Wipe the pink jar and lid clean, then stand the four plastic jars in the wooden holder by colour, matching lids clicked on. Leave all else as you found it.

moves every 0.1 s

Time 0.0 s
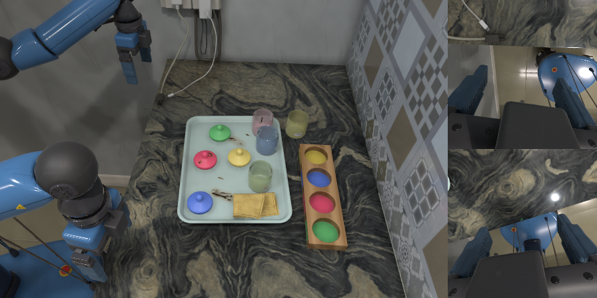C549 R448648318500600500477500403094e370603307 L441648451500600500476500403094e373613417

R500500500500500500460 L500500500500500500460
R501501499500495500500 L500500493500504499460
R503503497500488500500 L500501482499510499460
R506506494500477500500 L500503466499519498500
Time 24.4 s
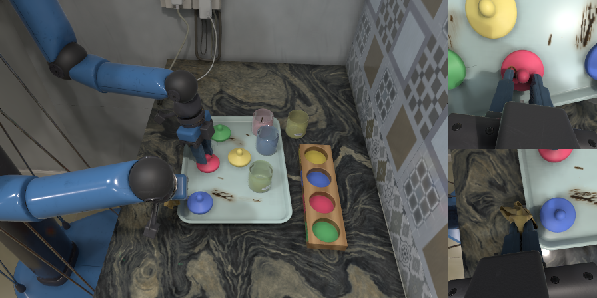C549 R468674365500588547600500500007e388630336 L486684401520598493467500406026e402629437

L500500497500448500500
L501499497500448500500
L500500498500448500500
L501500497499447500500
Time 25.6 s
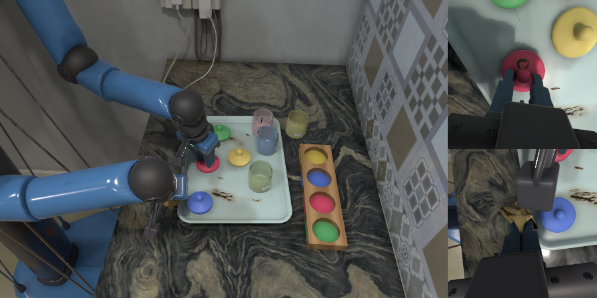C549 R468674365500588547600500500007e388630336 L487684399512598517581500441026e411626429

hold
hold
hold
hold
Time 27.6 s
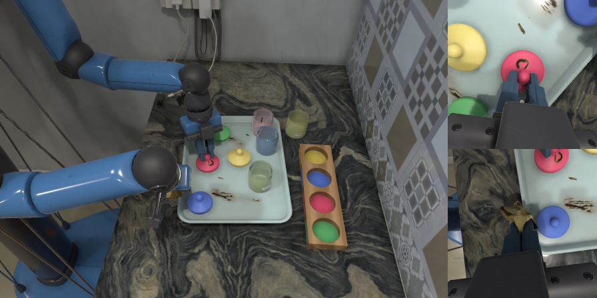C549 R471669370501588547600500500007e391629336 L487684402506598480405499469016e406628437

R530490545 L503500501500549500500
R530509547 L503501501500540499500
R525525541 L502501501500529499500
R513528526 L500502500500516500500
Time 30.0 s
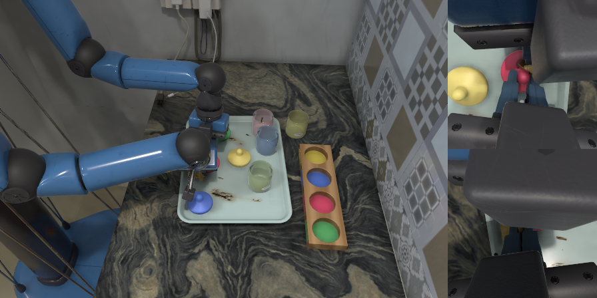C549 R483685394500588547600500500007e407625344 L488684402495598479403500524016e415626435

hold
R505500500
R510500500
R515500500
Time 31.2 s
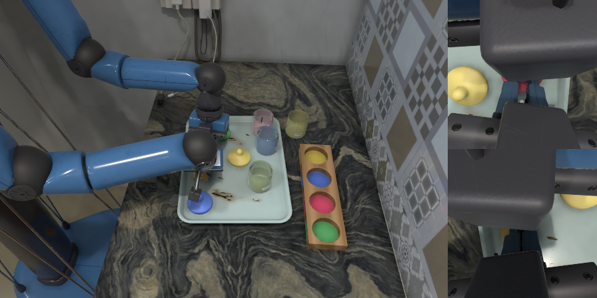C549 R486685393501588547600500500007e410624344 L488684402495598479403500524016e415626435

R488501500
R498501501
R508500501
R515500501
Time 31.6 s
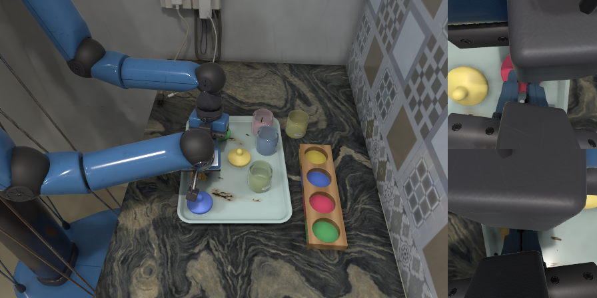C549 R486685393500588547600500500007e409625344 L488684402495598479403500524016e415626435

R518500501
R516500501
R512502501
R503501501
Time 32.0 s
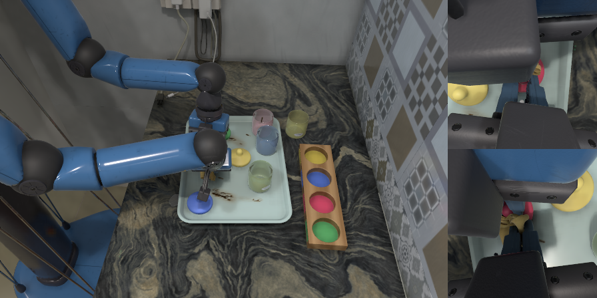C549 R492685393500588547600500500007e415622345 L488684402495598479403500524016e415626435

R494501501
R486501501
R481501501
R483501500
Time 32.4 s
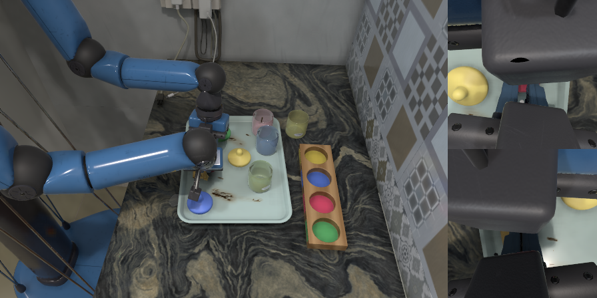C549 R486685394501588547600500500007e410624344 L488684402495598479403500524016e415626435

R488501499
R494496498
R498490497
R499483494
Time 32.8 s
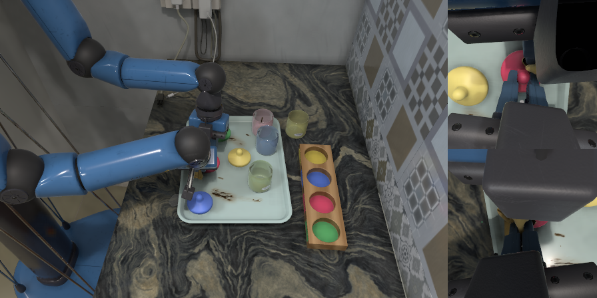C549 R483682392501588547600500500007e406626343 L488684402495598479403500524016e415626435

R496478491
R480480487
R465486485
R466492487 L499501500
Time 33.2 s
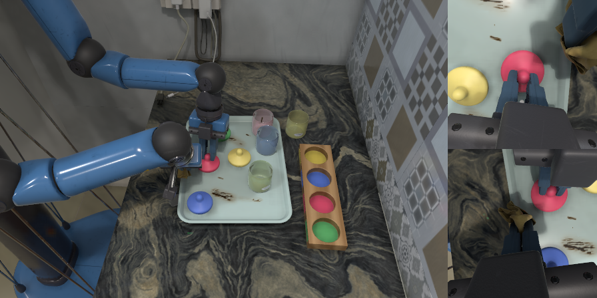C549 R473674387501588547600499499007e397628340 L488684402495598479403500524016e415626435

R475496491 L499500500
R487498496
hold
R500501500
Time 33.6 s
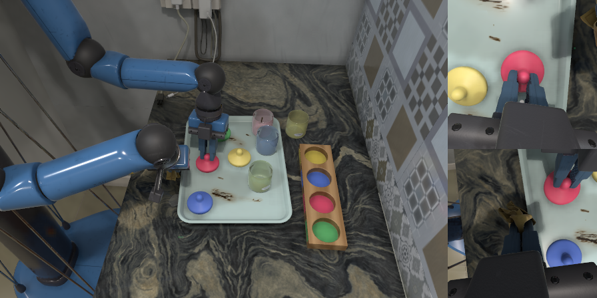C549 R468673385501588547600500500007e391629338 L488684402495598479403500524016e414626435

hold
hold
hold
hold
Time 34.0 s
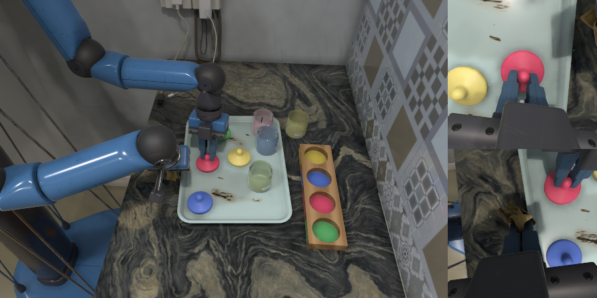C549 R468673385500588547600500500007e391629338 L488684402495598479403500524016e414626435

hold
hold
hold
hold
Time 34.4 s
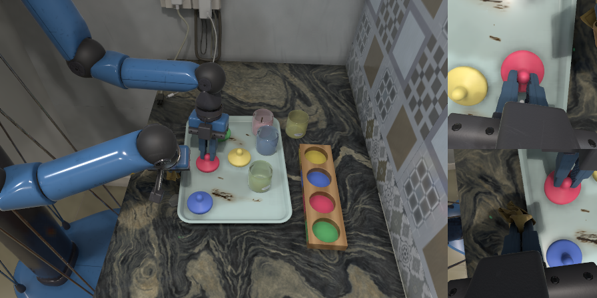C549 R468674385500588547600500500007e391629338 L488684402495598479403500524016e414626435

hold
hold
hold
hold
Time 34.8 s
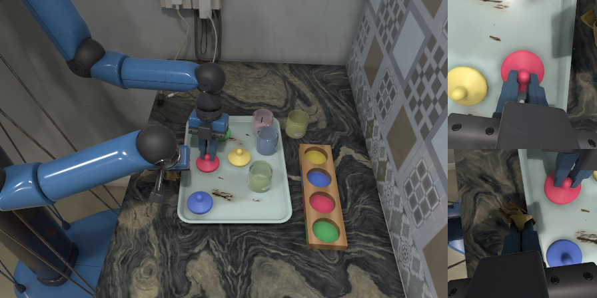C549 R468674385500588547600500500007e391629338 L488684402495598479403500524016e414626435

hold
hold
hold
hold
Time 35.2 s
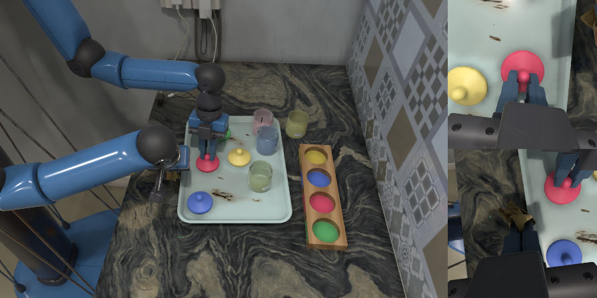C549 R468674385500588547600500500007e391629338 L488684402495598479403500524016e414626435

hold
hold
hold
L500500500501500500510
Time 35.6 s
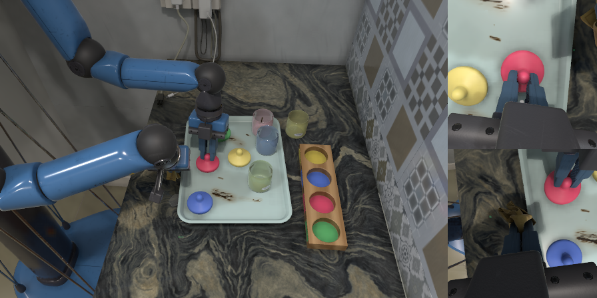C549 R468674385500588547600500500007e391629338 L488684402495598479403500524016e414626435

L500499500501500500508
hold
hold
hold
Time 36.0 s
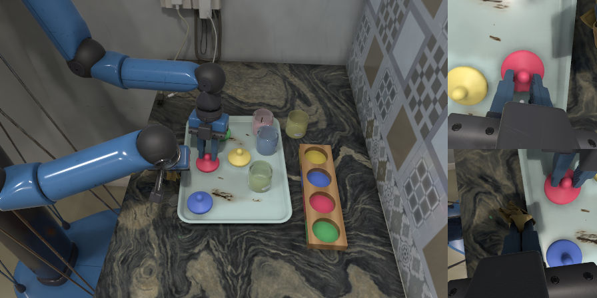C549 R468674385500588547600500500007e391629338 L488684402495598480403500524024e414626435

hold
hold
hold
hold
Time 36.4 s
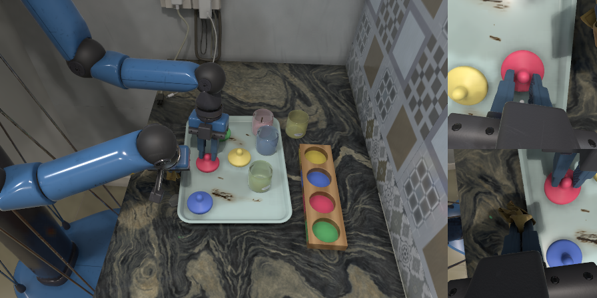C549 R468674385500588547600500500007e391629338 L488684402495598480403500524024e414626435

L500495501
L500490502
L503482505
L507474508501499500500
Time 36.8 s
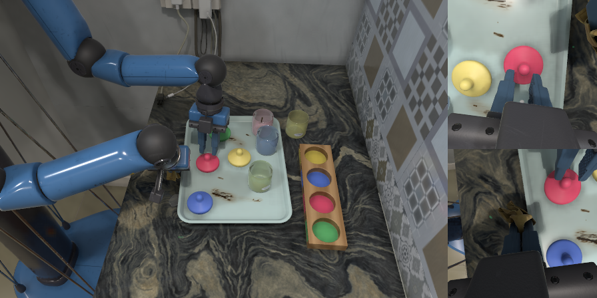C549 R468674385500588547600500500007e391629338 L489678403495598480403500524024e415626435

L521476518503495500500
L538485529506490500500
L548490535507487501500
L551490537508487500500
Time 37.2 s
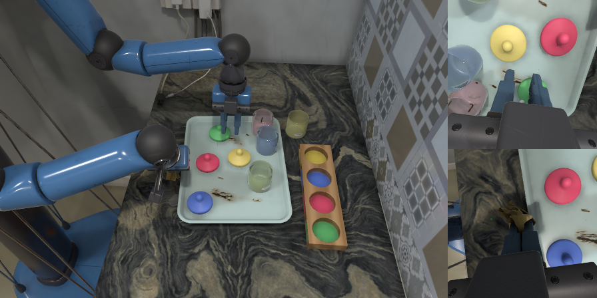C549 R468674385500588547600500500007e391629338 L507671416497599488400498508024e427621436

L550489537508487499500
L548489535508487499500
L538491528507490499500
L525494519505493499500
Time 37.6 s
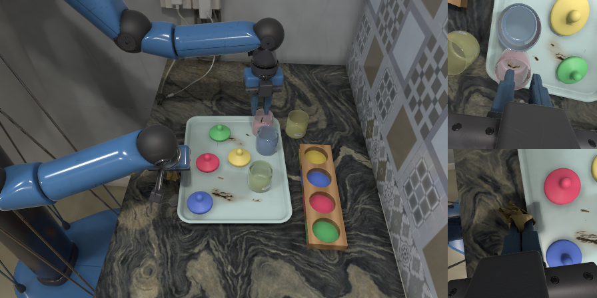C549 R468674385500588547600500500007e391629338 L526667429499600498400499491024e446610437

L513497510
L505498503501499499500
hold
hold
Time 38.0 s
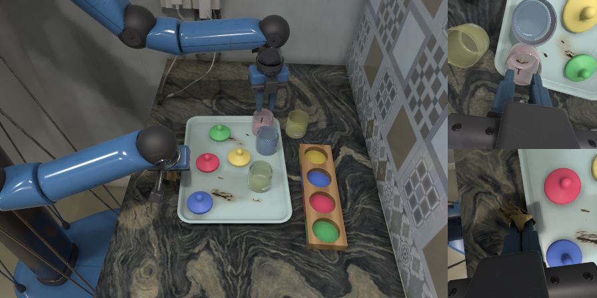C549 R468674385500588547600500500007e391629338 L528666431500600500401500489024e449607438

hold
hold
L499503500500500500476
L499508500
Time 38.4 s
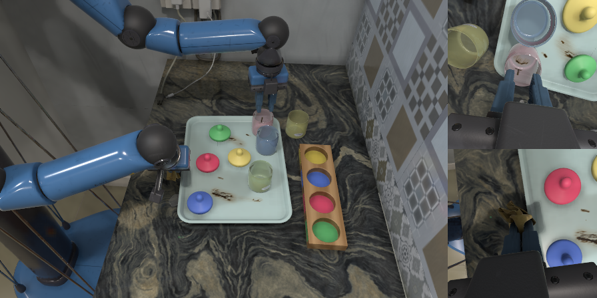C549 R468674385500588547600500500007e391629338 L528668431500600500401500489024e448607438

L499514500
L500519500
L500523500
L500525500
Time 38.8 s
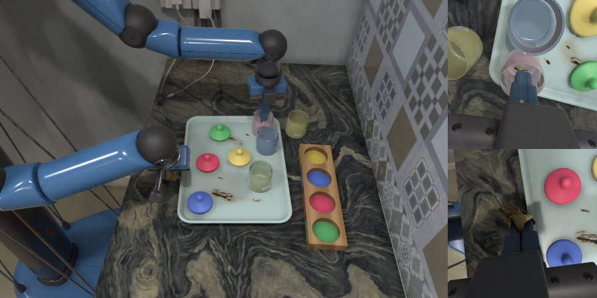C549 R468674385500588547600500500007e391629338 L528677431499600500401499489000e449607438

L500526500
L500524500
L500517500
L499511500
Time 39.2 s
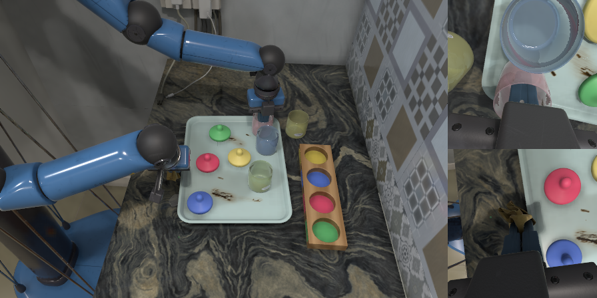C549 R468674385500588547600500500007e391629338 L528686431499600500401499489000e452604437

L500505500
hold
hold
hold
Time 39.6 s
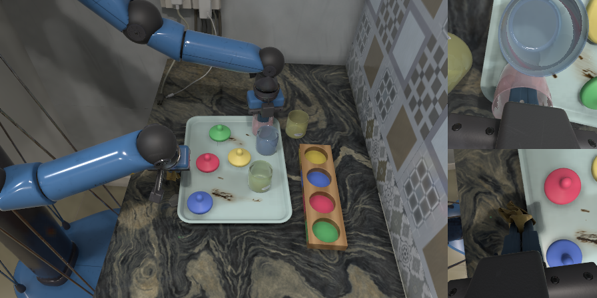C549 R468674385500588547600500500007e391629338 L528687431500600500401500489000e452604437

R498491496503503500500 L500500500500500500530
R496480491507507499500
R493466484512513498500
R491453478516517498500 L499499499
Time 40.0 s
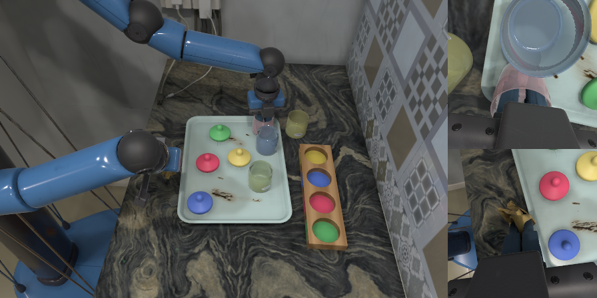C549 R466662380510581558599499485007e384630336 L528687431500600500401500489015e452604437

R490447475518518498500
R490449476519517498500
R493461482515513499500 L500499500
R496475489510508500500 L500498501
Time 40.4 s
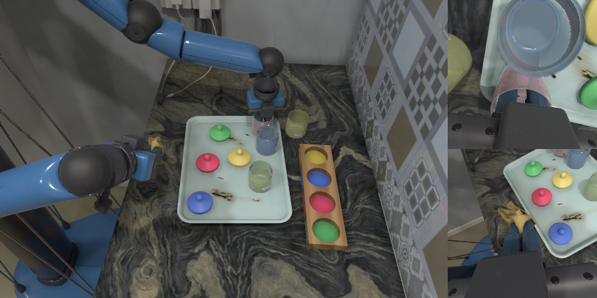C549 R462643371527565571593502463007e371630336 L528687431500600500401500489017e452604437

R499488496505504500500 L500493501
L500485500
R500499500 L499471499500500499500
L498458497499500499500
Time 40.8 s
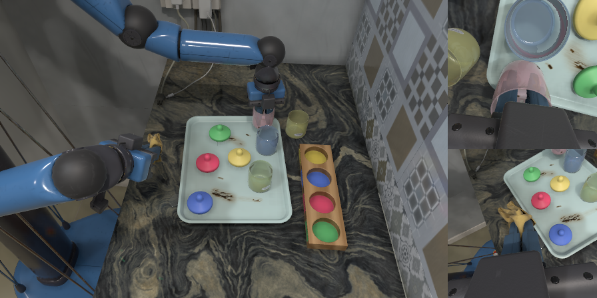C549 R462641370528563572592503461007e370630336 L528677431501600500401501489017e449607438

L495447494497499498500
L492441490495499496500
R500500500 L490439489495499496500
L488440487495499496500
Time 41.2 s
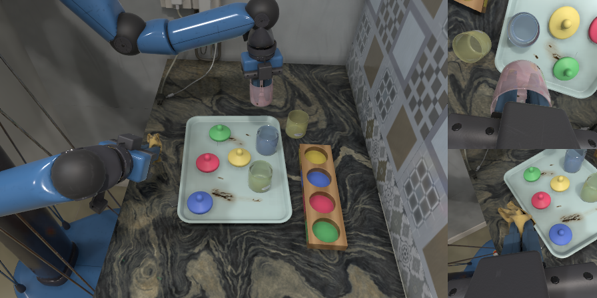C549 R462641370528563572592503461007e370630336 L524651427507600493401506487018e443612438

L480452479493499495500
L470468468490499495500
L462482459487499496500
L456491454485498497500
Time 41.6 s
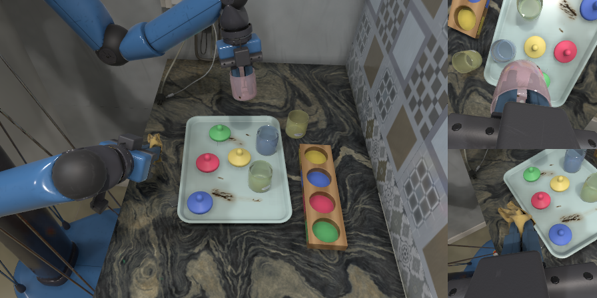C549 R462641370528563572592503461007e370630336 L510638412515596477402511484018e433618436

L453497452483497498500
L454502452482498499500
L456510454480498500500
L460518457479497501500
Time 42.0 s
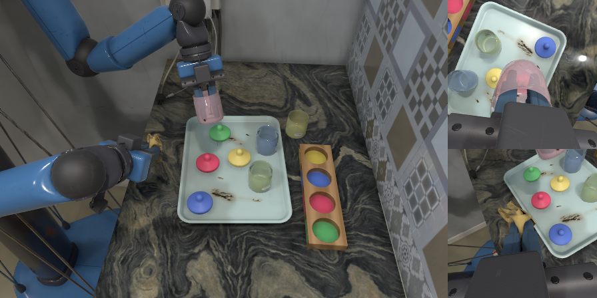C549 R462641370528563572592503461007e370630336 L489641392518586453403507477018e413626437

L469533466479497501500
L479545476481497502500
L487540485485497502500
L492527491490498501500
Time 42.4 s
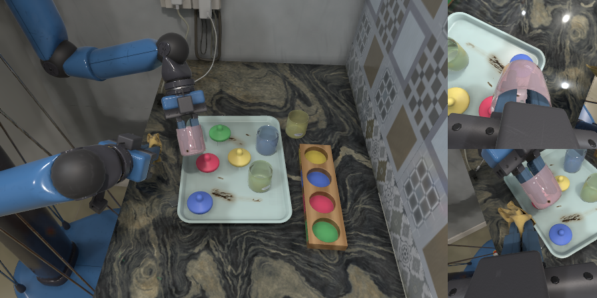C549 R462641370528563572592503461007e370630336 L481657382518573434404499473018e395630441

L497514496495499500500
hold
L500500500
hold
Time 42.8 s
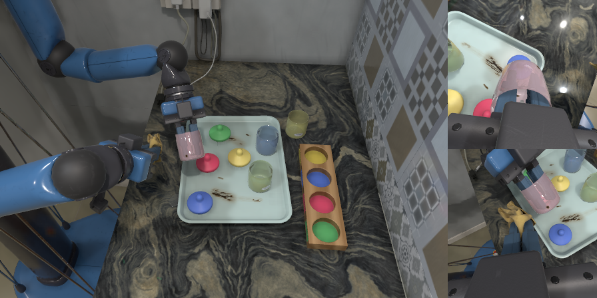C549 R462641370528563572592503461007e370630336 L480659382518571432404498472018e393630441

hold
hold
hold
hold
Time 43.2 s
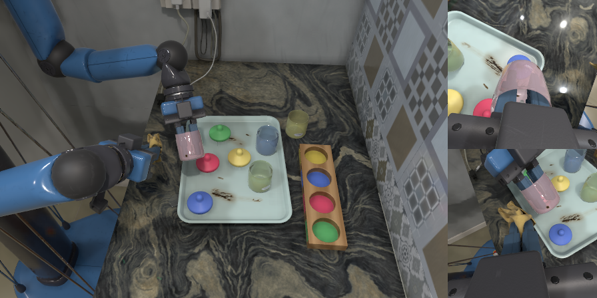C549 R462641370528563572592503461007e370630336 L480659382518571432404498472018e393630441

hold
hold
hold
R506501501501500500500 L500500500499497503500
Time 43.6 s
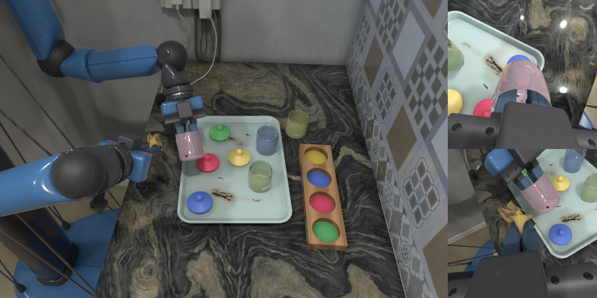C549 R462641370528563573592503461007e370630336 L480659382518571432404497471018e393630441

R514503503502500500500 L500500500498495505500
R524505506503499500500
R531508509504498500500 L500500500500499501500
R529511513503499500500
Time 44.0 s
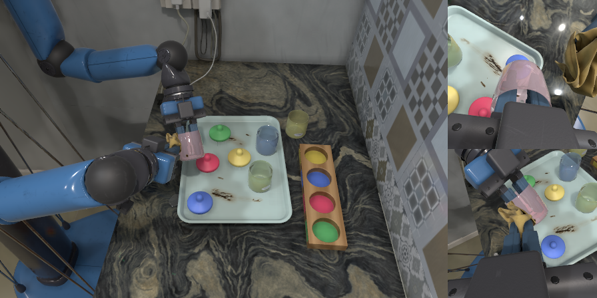C549 R473644373527559576593505463007e379630335 L480659382518571432406493467018e393630441

R522513515502500500500
R513512514
R506510512
R502506508
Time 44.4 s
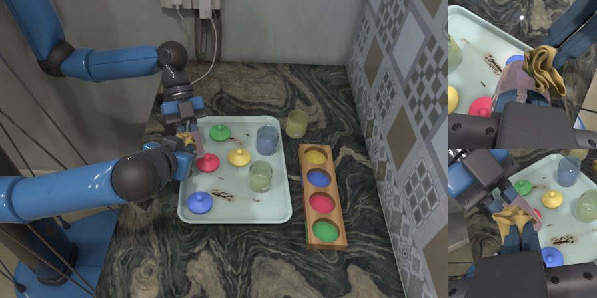C549 R479649379527558577593506463007e385630335 L480659382518571432406493468018e393630441

R501503504
R501504500
R501506498
R500507496
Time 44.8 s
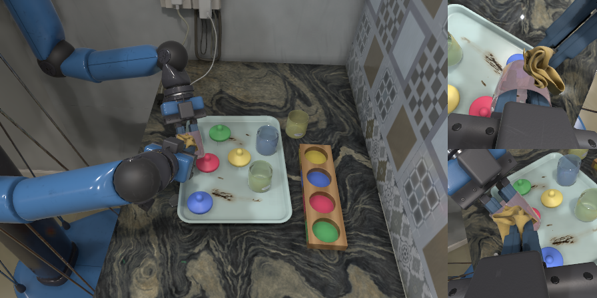C549 R479651378527558577593506463007e385630335 L480659382518571432406493467018e393630441

R500508495
R500508495
R500506497500500500500
R500502500
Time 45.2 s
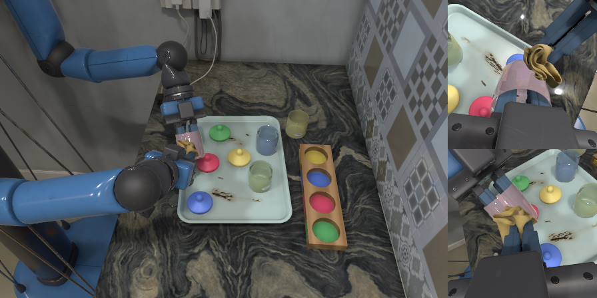C549 R479653376527558577593506463007e385630335 L480659382518571432406493467018e393630441

R500498503
R499495507
R498493508
R498494507
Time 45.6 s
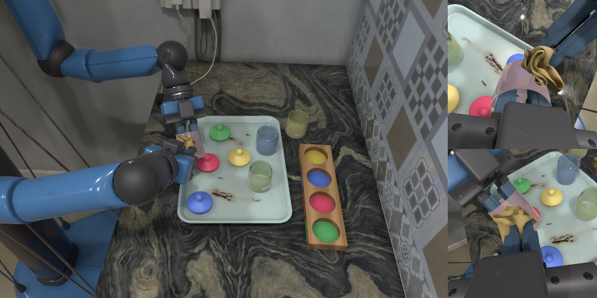C549 R479650378527558577593506463007e385630335 L480659382518571432406493467018e393630441

R498496506
R499498504
hold
hold
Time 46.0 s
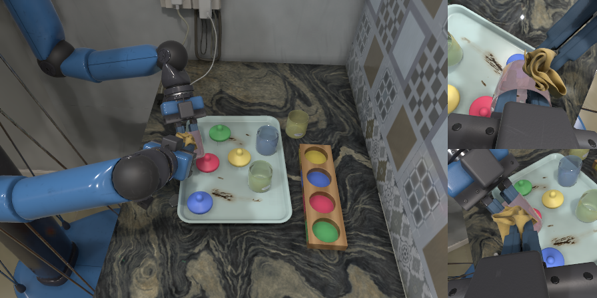C549 R479650379527558577593506463007e384630335 L480659382518571432406493467018e393630441

R500502499
R501503497
R502505495
R502507494
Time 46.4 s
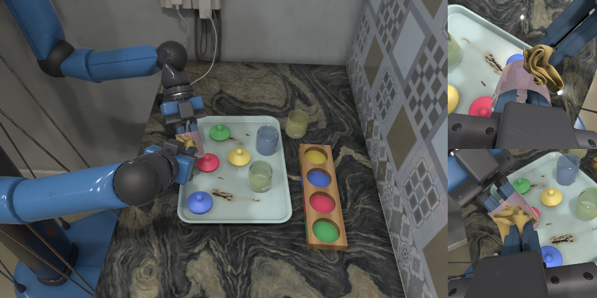C549 R479651377527558577593506464007e385630335 L480659382518571432406493467018e393630441

R502507495
R502505496
R501501499
R499497503
